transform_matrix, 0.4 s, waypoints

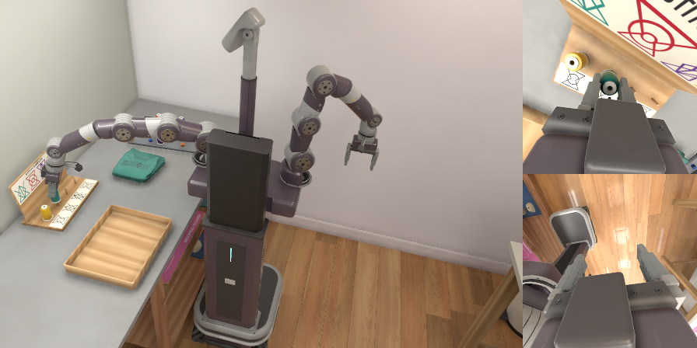R 168 -426 280, 0 0 -100, 0 -100 0, 94. L -191 773 102, -11 25 -96, 92 40 0, 34. Base. Camera -1284 -294 1316, 76 14 -63, 24 -97 7
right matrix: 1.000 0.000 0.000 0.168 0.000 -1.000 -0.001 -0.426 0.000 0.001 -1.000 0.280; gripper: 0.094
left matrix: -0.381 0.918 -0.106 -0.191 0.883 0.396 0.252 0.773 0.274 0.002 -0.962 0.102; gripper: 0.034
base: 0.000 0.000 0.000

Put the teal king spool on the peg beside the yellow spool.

right matrix: 1.000 0.000 -0.001 0.168 0.000 -1.000 0.000 -0.426 -0.001 0.000 -1.000 0.280
left matrix: -0.381 0.918 -0.107 -0.191 0.883 0.396 0.253 0.772 0.275 0.003 -0.961 0.078; gripper: 0.028
